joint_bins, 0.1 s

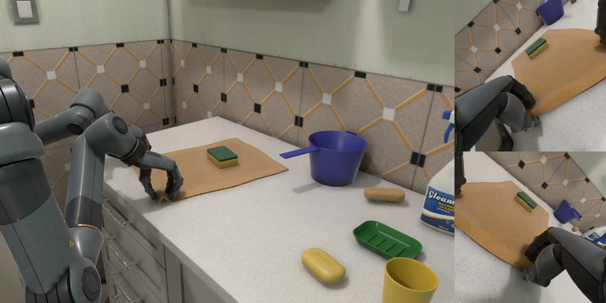R joints 1 28 -49 137 -18 -98 60, 408 -105 928, 5 -2 -100, 98 -18 5, 25, tips 17 25 123, 25 66 125, 6 66 124, -14 61 121. L joints 2 35 -38 137 3 -84 42, 447 115 928, 4 -1 -100, -98 17 -4, 23, tips 17 -27 124, 25 -67 125, 6 -67 125, -14 -64 121. Torso joints 688. Camera 8 -839 1398, 59 70 -40, 76 -64 0

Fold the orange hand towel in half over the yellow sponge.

129 128 129 128 129 128 128 45 128 129 128 128 127 128 128 126 128 128 127 127 129 128 128 127 129 128 128 37 128 125 128 128 129 128 128 129 128 128 129 128 128
